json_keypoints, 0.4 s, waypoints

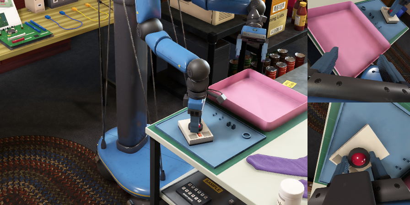R 405 -376 50, 1 1 -100, -30 95 0, 51. L 431 61 133, 25 -74 -62, -91 -41 13, 94. Base. Camera 1013 -1710 1093, -42 72 -55, 86 51 0
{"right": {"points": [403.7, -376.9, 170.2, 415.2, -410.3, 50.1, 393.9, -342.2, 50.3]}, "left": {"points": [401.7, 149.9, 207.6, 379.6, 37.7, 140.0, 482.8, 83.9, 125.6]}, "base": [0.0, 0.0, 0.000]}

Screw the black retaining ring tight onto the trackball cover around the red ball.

{"right": {"points": [403.6, -377.5, 165.3, 409.7, -407.3, 45.3, 398.8, -346.9, 45.4]}, "left": {"points": [401.5, 149.3, 207.8, 379.4, 37.3, 140.0, 482.6, 83.5, 125.7]}, "base": [-0.1, -0.1, 0.000]}
